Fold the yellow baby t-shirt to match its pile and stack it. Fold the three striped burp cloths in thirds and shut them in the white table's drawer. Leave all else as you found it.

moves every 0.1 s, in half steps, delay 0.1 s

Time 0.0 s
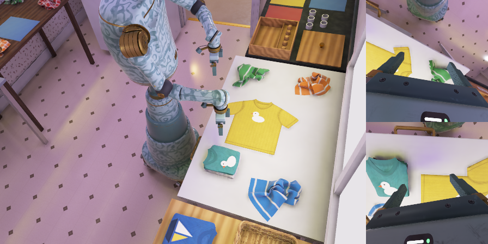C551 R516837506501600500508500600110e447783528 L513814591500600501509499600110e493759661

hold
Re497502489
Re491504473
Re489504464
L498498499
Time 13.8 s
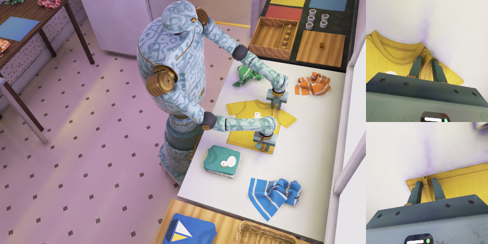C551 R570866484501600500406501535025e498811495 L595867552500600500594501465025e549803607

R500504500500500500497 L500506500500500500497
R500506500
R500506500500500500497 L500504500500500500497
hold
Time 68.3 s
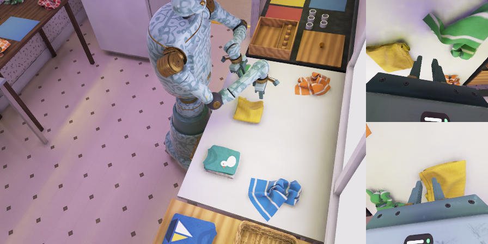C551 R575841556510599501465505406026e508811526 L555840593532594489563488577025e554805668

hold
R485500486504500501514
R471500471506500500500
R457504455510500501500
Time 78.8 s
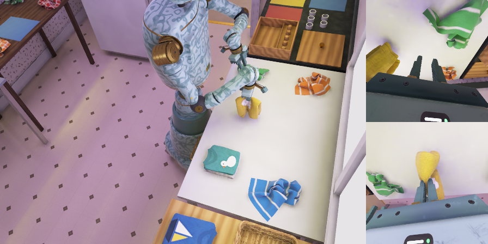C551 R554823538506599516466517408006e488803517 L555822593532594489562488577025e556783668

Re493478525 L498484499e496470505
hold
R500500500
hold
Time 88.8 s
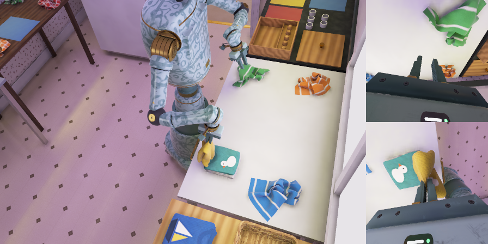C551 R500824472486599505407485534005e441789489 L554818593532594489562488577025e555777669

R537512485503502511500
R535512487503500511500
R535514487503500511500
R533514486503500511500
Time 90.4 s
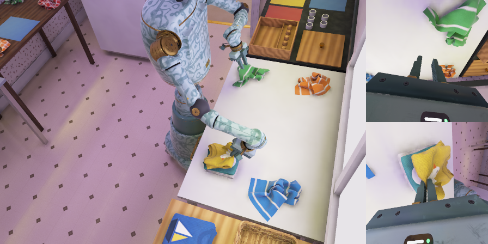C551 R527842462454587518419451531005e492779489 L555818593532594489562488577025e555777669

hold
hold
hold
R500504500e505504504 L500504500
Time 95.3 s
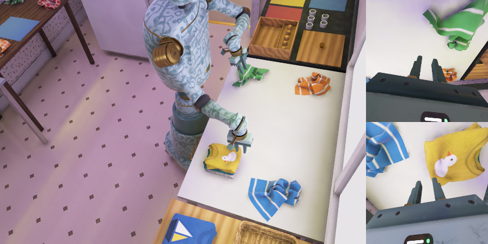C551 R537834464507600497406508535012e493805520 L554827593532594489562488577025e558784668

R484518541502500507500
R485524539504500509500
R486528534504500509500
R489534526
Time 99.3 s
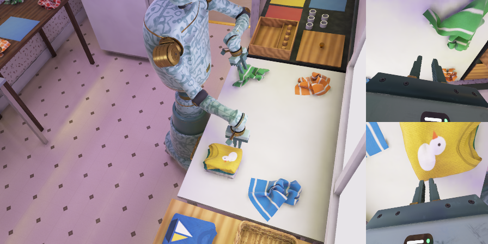C551 R535842476502600499406503535012e490808530 L554827593532594489562488577025e558784668

R520458533496500486500e496502522
R520468533497500489500e487506511
R514480525498500493500e482508499
R507492512e487506494
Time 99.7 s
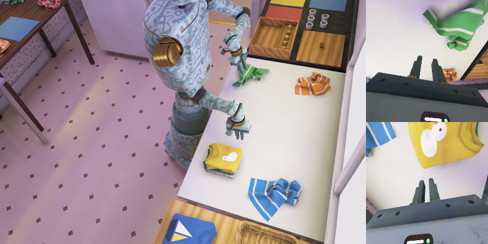C551 R539833483512599495407513534012e488809534 L554827593532594489562488577025e558784668

R503498505501500498500
hold
hold
R511496499498494499517 L505498489500508500503
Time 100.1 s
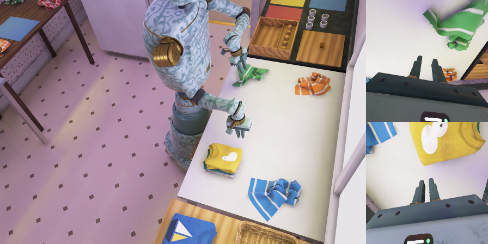C551 R540833484513599495407514534012e487809534 L554827593532594489562488577025e558784668

R525494499494488498500 L509498474502516501500
R540492497490482497500 L518500459501526502500
R549492495487478496500 L520500450501532502500
R551490496487476496500 L523500446501534502500
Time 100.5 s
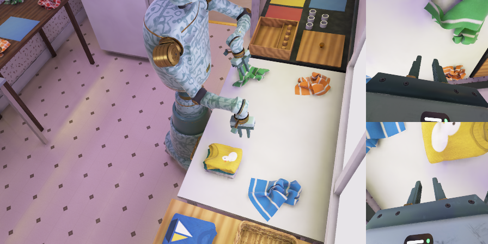C551 R547832483515598491404517522029e491807534 L558827585528595485575488565028e560783664

R551490496487476496500 L524498444501534502500
R551492496486476498500 L524498444501534502500
R551492497485474496500 L524498444501536502500
R549494497485474496500 L524498442501536502500
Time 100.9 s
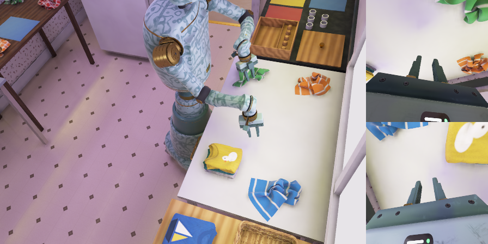C551 R557831482518597485402519505029e495805533 L562827575522596481588489547028e562782658

R549494497487476496500 L525498441501534502500
R549496497487476496500 L525498441501534502500
R548496499487476496500 L525500439501534502500
R546496498485476500500 L527498439495534503500
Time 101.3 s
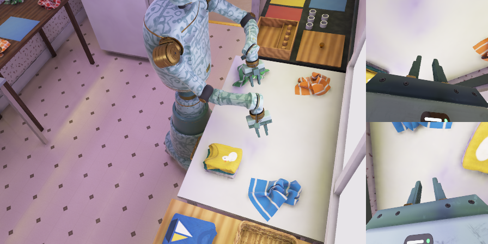C551 R568830482524595479403521485029e498803533 L568827562514596478597491523028e564781648

R544498498482478503500e516490488 L528500437490534506500
R544498498480478505500 L528500435488532505500
R542498497479478507500 L529502433488532505500
R542498497481478507500 L530504431486532504500
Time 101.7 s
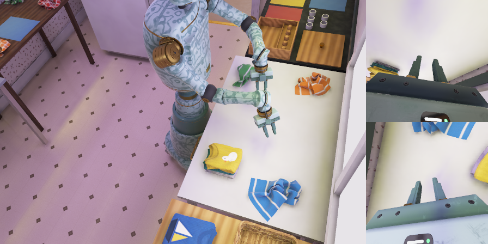C551 R577829481525592471407515467029e502801531 L574827548504595470600496499028e563780639

R542498497482478505500 L530506431486532504500
R542498497482478505500 L530506431488532505500
R540498499482480505500 L529504433488530505500
R531500500484484504500 L524504444491524504500
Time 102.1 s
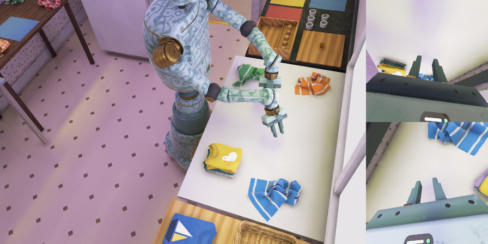C551 R586829481526589462413505451029e506797529 L580828534491592463597500476028e561778625

R521500500489488501500 L517504461493518502500
R510498501 L509500482
R502498501
R499498502500500500500
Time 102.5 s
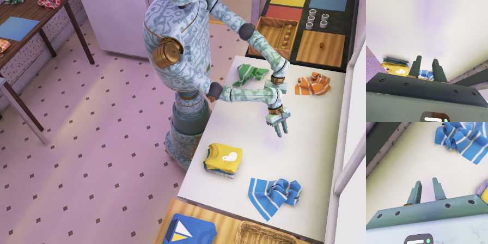C551 R590829481528587459417500445029e509795529 L583829527485591460594501465028e558774613

hold
hold
hold
B500498500
B500493500
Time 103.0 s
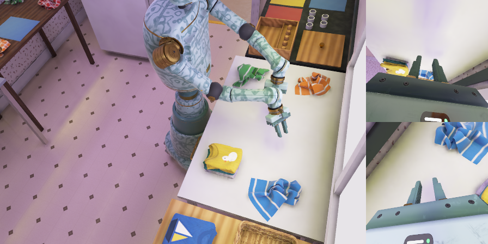C551 R590829481527587459417500445029e509795529 L583829527485591460594500465028e558774614

L498500499 B500486500
B500478500
B500470500
B501463499
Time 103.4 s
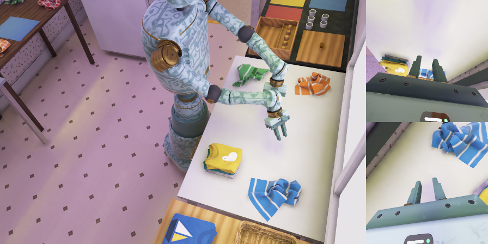C551 R588829474527587458417500445029e507795524 L581829521485591460594500465028e557774609

B501458499
B501453499
B500448500
B500445500
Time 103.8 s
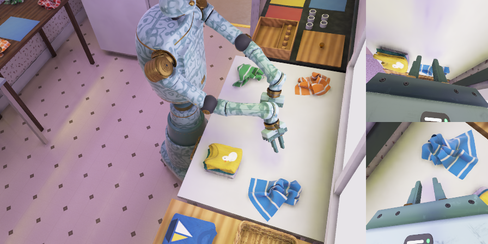C551 R581829454527587458416500445029e499795502 L573829500485591460594500465028e549774587

B500443500
B501441499
B501441499
B501442499
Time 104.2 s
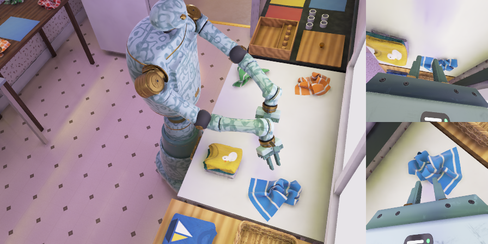C551 R572829430527587458416500445029e490795478 L565829476485591460594500465028e540774563

B500444499
B500447500
B501452500
B501456499
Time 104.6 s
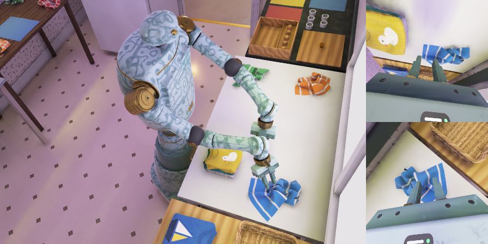C551 R565829411527587459416500445029e484795462 L557829457485591461594500465028e534774547

B500462499
B500468500
B500476500
B500483500
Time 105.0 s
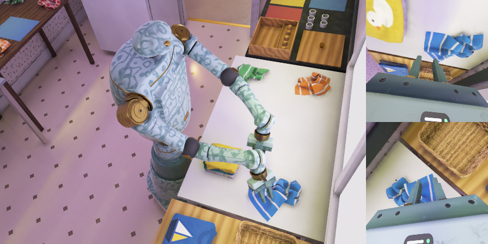C551 R559829396527587459416500445029e478795446 L552829442485591461594500465028e529774531

B500491500
hold
hold
hold
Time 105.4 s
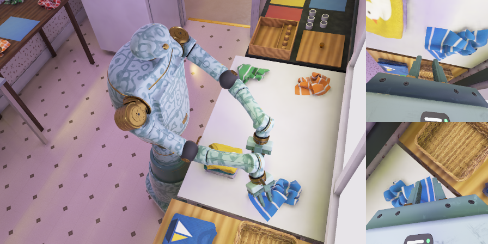C551 R558829393527587458416500445029e477795442 L551829439485591461594500465028e527774526

hold
hold
hold
hold
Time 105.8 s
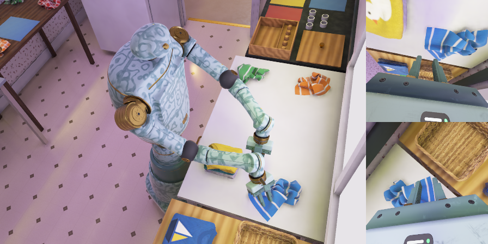C551 R558829393527587458416500445029e477795442 L551829439485591460594500465028e527774526

hold
R500508500e500510500 L500508500e496514499
R500526500e500526500 L500524500e494536498
R498542499e500542500 L500542500e494554498
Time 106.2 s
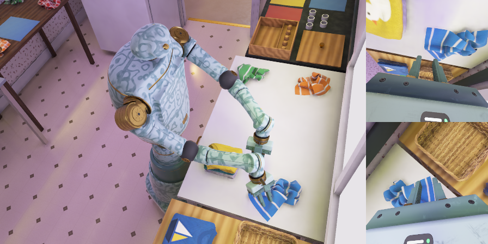C551 R558832393527587458416500445029e477797442 L551832440485591460594500465028e526777526

R500552500e499548502 L500552500e497560497
R500550500e502548501 L498550499e498558499
R499542502e502548501 L498542499500500500500e502554501
R498540501e502548501 L500538500e504552501
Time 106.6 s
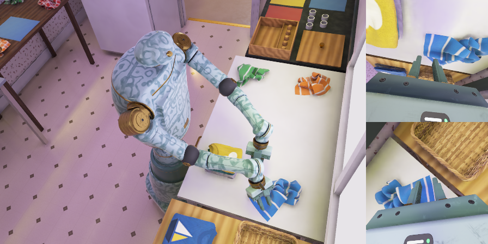C551 R558842393527587458416500445029e477805442 L551841439485591461594501465028e526786526

R498540501e502548501 L499540502e503554503
R500538500e504546501 L500538500e505552504
R500536500e504548499 L500538500e505552504
R500530500e504548499 L500530500e507552504
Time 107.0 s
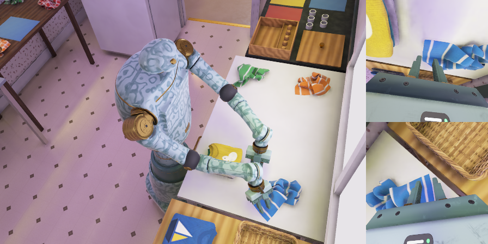C551 R558851394527587458416500445029e477818442 L551851439485591460594501465028e527800526

R498516499e504538499 L498518501e507542504
L499502502
hold
L498498499
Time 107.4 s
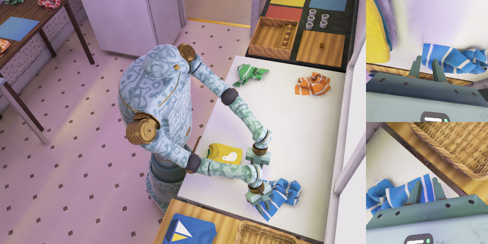C551 R558853393527587458416500445029e478823442 L551853440485591461594500465028e528806527

hold
hold
R505506495 L497506497
R511510491501502498500 L494512492499500498500
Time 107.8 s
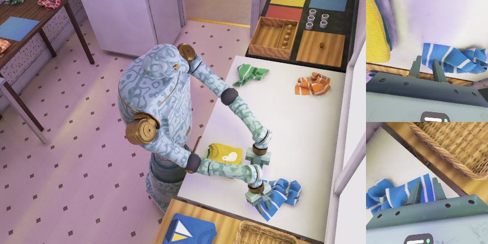C551 R558853393527587458416500445029e478823442 L551853439485591460594501465028e528805527

R516516486 L493522490
R517522484501504498500 L493528490499498498500
R514528487 L494532492
R510528493501502498500 L495532495501500498500
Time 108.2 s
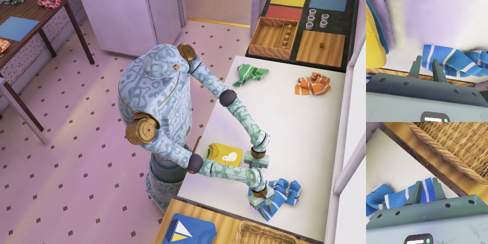C551 R562858390527587458415501447029e480821440 L550858437486590460594499465028e526807525

R507524498 L497526497
R502518501 L496518499
R500508500 L498510501
hold
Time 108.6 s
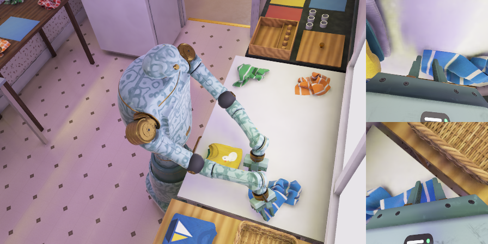C551 R563862390527587458415502448029e481820440 L549863437487591460594498465028e524808524

hold
hold
R496504505 L500502500
R493506509 L502506501498500499500
R493508510 L501508502
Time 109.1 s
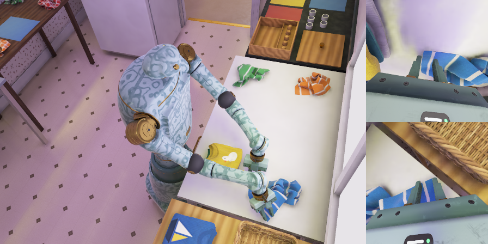C551 R563863390527587458415502448029e481820440 L549864437487591460594498465028e524808524

R493506510 L501508502
R496504507 L501506502
hold
hold
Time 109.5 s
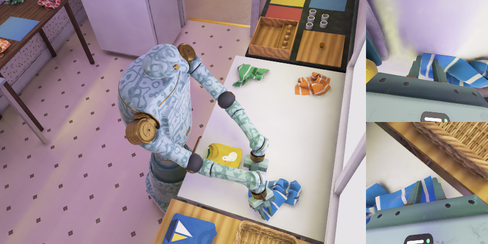C551 R562864392527587458415502448029e479821441 L550865437487590459594498465028e524808524

L498498499
hold
R500500500 L498500499
R501502498 L499502498
R501504498 L499504498
L499504498
R498504499
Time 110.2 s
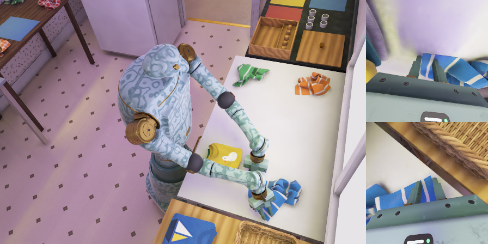C551 R562865391527587458415502448029e480821441 L549866437487590459594498465028e524808523

L500506500
hold
R501506498 L500504500500498500497
L500504500500498500496
R498504499500500500497
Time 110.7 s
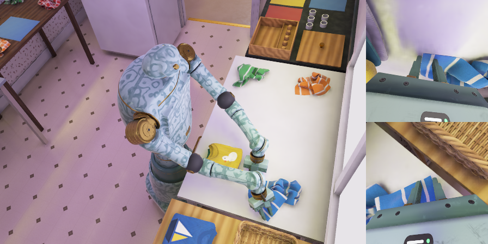C551 R562865391528586458415502448029e480821441 L549866436487590459594498465026e523808523

R498504499500500500490 L502504501501500498503
R500504500
R500504500500500500509 L499504502
hold
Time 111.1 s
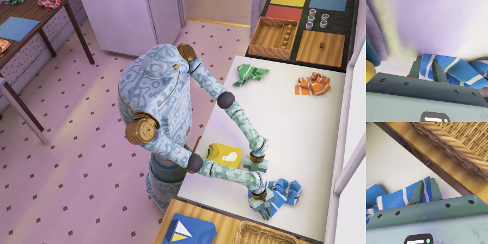C551 R562865391528586458415502448019e480821441 L549866436487590459594497466027e523808523

hold
hold
hold
R500506500502500501497 L500504500502500501497
hold
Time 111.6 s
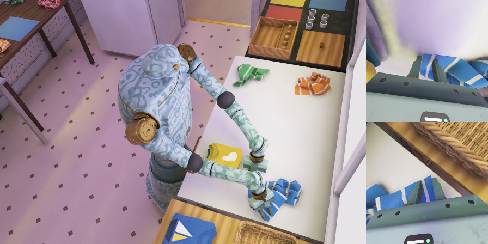C551 R562865391528586458415502448028e480821441 L549866436488590459594497466028e523808524

R500504500502500501497 L499504502502500501497
hold
R499504502500500500497 L499504502499500502497
L499506502
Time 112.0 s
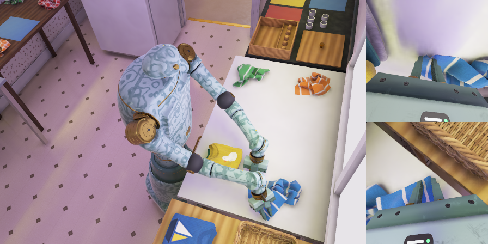C551 R562865391527587458415502448023e480821441 L549866436488591459594497466022e523808523

R500506500500500500497 L500506500502500501497
hold
R500504500502500501497 L499506502502500501497
hold
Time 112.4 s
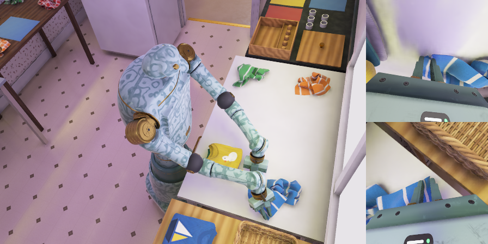C551 R562865391528586457415501448017e480821441 L549866436488590459594497466017e523808523

R500506500500500500497 L499506502500500500497
hold
R498504501502500501497 L499506502502500501497
hold
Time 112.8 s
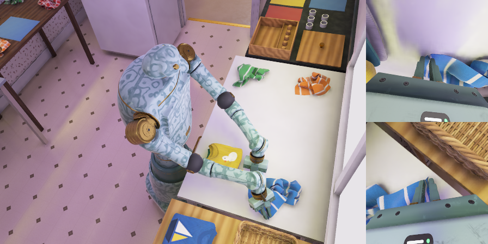C551 R562865391528586457415501448012e480821441 L549866436488590459594497465013e523808523

R500506500500500500497 L499506502502500501497
R500506500500500500500
L499506502500500500497
hold
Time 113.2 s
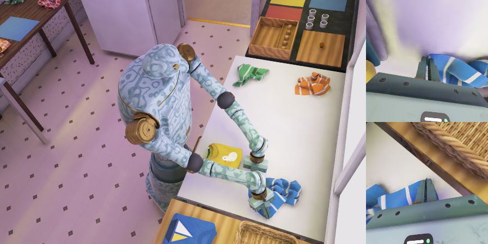C551 R562865391528586458415502448003e480821441 L549866436488590459594497465007e523808523

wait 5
L499508502
hold
R500504500 L499506502
hold
R500506500
hold
hold
R499500502 L501502502
R499492502 L501494502501500502500
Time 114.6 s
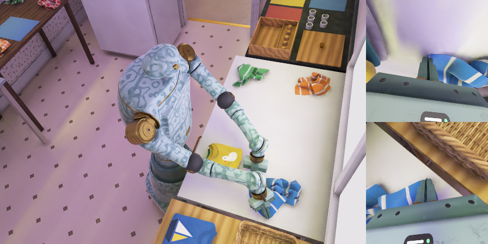C551 R562865391528586458415502448003e480821441 L549866436488590459594497465002e523808523

R501480504 L503482503503500503500
R500466506502500499500 L507468504
R498460506505504497500 L510460503504498495500
R497458503509510496500 L515458504505496489500
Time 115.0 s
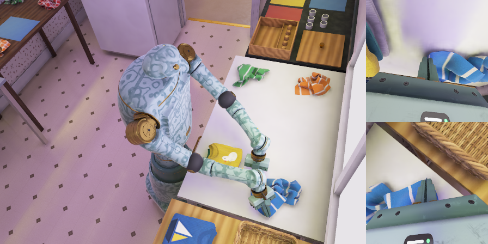C551 R562860392528587459415503448003e480821442 L551861437487591460594499465002e525807523

R495452503512516493500 L521450506509496484500
R495446503515518492500 L528444510509494482500
R493442502517520490500 L532438511510494480500
R493440504517520490500 L534436512510494480500
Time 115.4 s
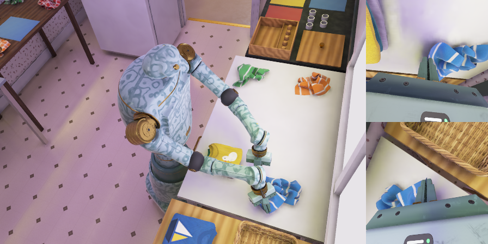C551 R561849393528589464410512458003e482819442 L556851438500594465594489469002e528804525

R493438504517520490500 L534434512510494480500
R493438504517520492500e515484490 L534434514508494479500
R495436505516520488500e511488484 L531434515506496479500
R496436507515522483500e502496478 L528436518506496479500
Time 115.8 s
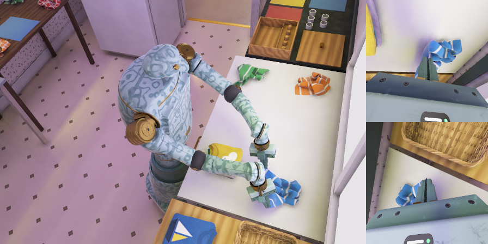C551 R560836394530591471406523474003e485816442 L563837441515595472593476472002e532798525

R496436513516522480500e502498486 L526436520504498478500
R497436518516520480500e506494500 L526436520505498476500
R500434523514520479500e509490511 L528434520503498476500
R501434525512520478500e506492502 L527434522502498478500
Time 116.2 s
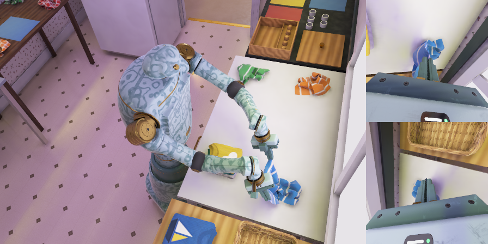C551 R559823397539589476408539492003e486815439 L569823445532592475588462472002e536793527

R503434528515520477500e504494493 L527434524504498478500
R505434528515520477500e509492498 L524434525504498478500
R506432529515520477500 L522432525503498476500
R506430531514520479500e513484504 L523432529503498476500
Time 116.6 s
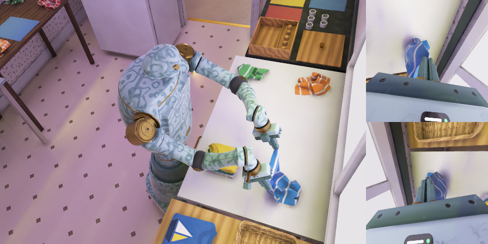C551 R560809402550584479416553510003e487814440 L575809450546586477581449472002e539788530

R506430529510518478500e511486491 L519430530502498478500
R508430525506514479500e513486497 L515430527500498479500
R510430524502506480500e516482509 L515430527495498480500
R511428526497502481500e515482500 L515428529493500479500
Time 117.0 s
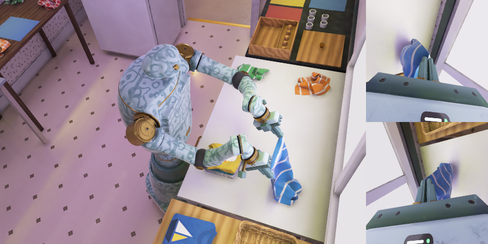C551 R561794408561576478427564523003e490811440 L579794456560577478572436473002e543784533

R513426528495502480500e511484489 L514426531493500479500
R513428528493502479500e513482497 L514428531493500479500
R513426528493502479500e516478502 L513426528493500481500
R512428530495502480500e515478492 L512430530495500482500
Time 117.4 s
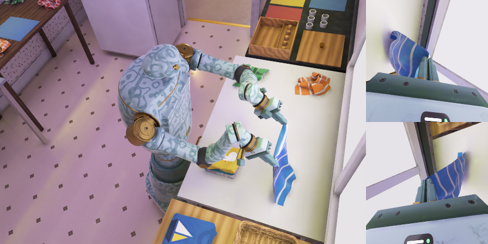C551 R564779414571566474438575522003e493807440 L582779462571566474562425477002e546780539

R509442525496500484500e511480491 L509442525496500484500
R506460516497500489500e508486500 L506460516497500489500
R504478509 L504478507
hold
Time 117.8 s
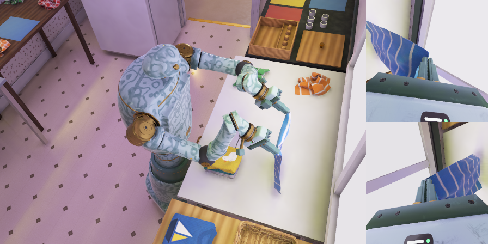C551 R566768419577558472446582520003e496803439 L584768467576558472554419479002e548776543

hold
hold
hold
hold
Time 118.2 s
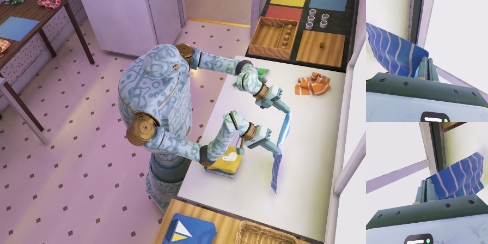C551 R566767419577558472446582520003e496802439 L585768467576558472554419479002e548776543

hold
hold
hold
hold
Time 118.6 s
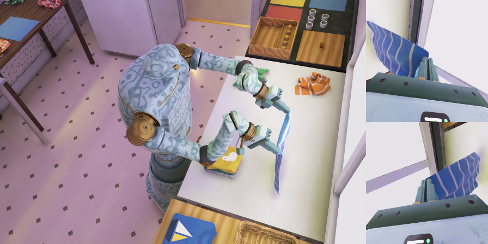C551 R566767419577558472446582520003e496802439 L585768467576558472554419479002e548776543

hold
hold
hold
hold
